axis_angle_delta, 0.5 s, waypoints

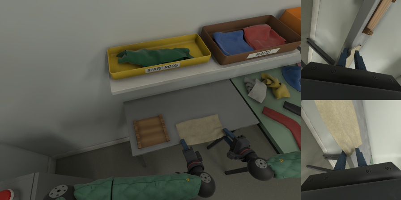R 574 -207 11, 90 8 -44, 44 -7 89, 29. L 570 23 13, 88 -2 -47, 46 24 85, 22. Base. Camera 417 211 748, 52 -9 -85, -21 -98 -3

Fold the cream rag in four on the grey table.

right position: -0.2 0.0 0.2; gripper: 2.2
left position: -0.1 -0.1 0.0; rotation: -0.75 -0.66 -0.01 0.1
base: 0.0 0.0 0.0
